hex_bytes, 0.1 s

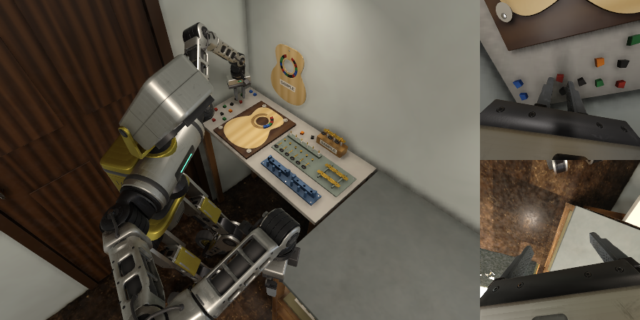R 38 728 265, 0 100 0, 31 0 95, 110. L -71 920 1210, 0 100 0, -97 -1 -25, 25. Base. Camera 950, -6 76 65, 100 8 0

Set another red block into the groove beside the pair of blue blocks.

8008008008008008000007FE7FF8087FC8057F2C60800800800
